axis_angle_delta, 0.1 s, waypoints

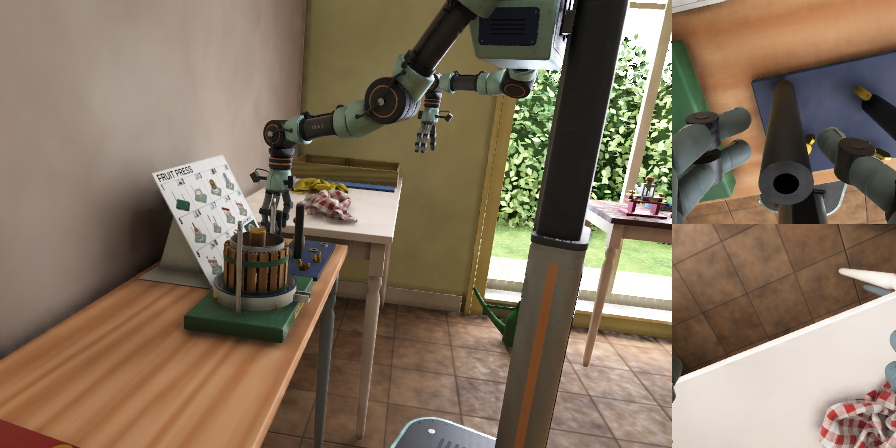R 425 -592 1066, 0 0 -100, 0 100 0, 126, tips 0 -75 146, 12 74 147, -12 74 147. L 551 175 892, 0 0 -100, 9 -100 0, 42, tips 0 30 145, 12 -28 147, -12 -29 147. Base. Camera -168 1208 1228, 45 -86 -25, -87 -48 7

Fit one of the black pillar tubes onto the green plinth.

right position: 0.0 0.0 0.0; rotation: -0.86 -0.50 0.04 0.1
left position: 0.0 0.0 0.0; rotation: 0.21 0.31 0.93 0.6; gripper: 4.1; thumb: 0.0 -0.2 0.0; index: 0.0 0.2 0.0; middle: 0.0 0.2 0.0
base: 0.0 0.0 0.0
